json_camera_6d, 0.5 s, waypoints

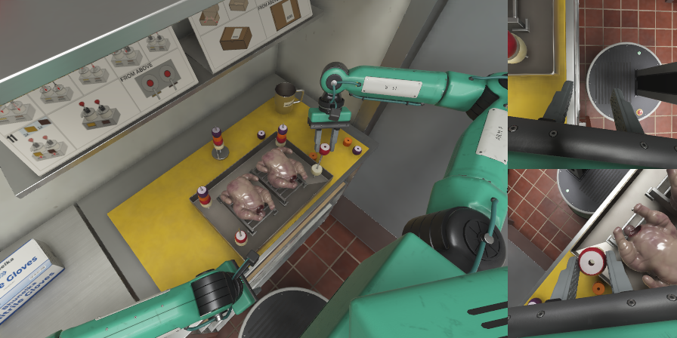R 217 -67 811, 2 83 55, -100 4 -3, 35. L -9 302 711, 36 26 90, 56 71 -43, 49. Base. Camera 856, 0 -52 -86
{"right": {"position": [0.217, -0.067, 0.811], "rotation": [0.045, 0.553, -0.832, -0.999, 0.042, -0.026], "gripper": 0.035}, "left": {"position": [-0.009, 0.302, 0.711], "rotation": [0.749, -0.653, -0.112, 0.555, 0.712, -0.430], "gripper": 0.049}, "base": [0.000, 0.000, 0.000]}

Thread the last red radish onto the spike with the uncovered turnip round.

{"right": {"position": [0.218, -0.034, 0.864], "rotation": [0.043, 0.551, -0.834, -0.999, 0.039, -0.026], "gripper": 0.032}, "left": {"position": [-0.009, 0.301, 0.711], "rotation": [0.750, -0.653, -0.112, 0.555, 0.712, -0.431], "gripper": 0.049}, "base": [0.000, 0.000, 0.000]}
